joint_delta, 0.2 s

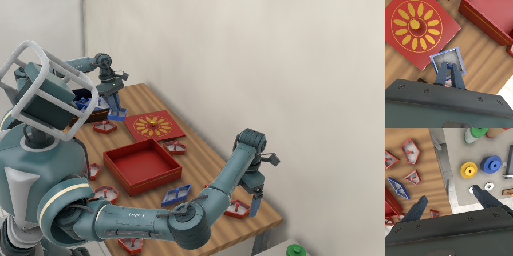R joints 119 51 -102 80 -74 103 -151, 499 -334 241, 0 1 -100, 0 -100 -1, 110. L joints 104 79 -100 84 -70 85 -61, 457 458 123, 15 -32 -94, -91 -42 0, 13. Torso joints 301. Base. Camera -192 -1029 1103, 48 68 -55, 85 -53 9

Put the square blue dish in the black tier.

L494538517431497559373487 B500500500
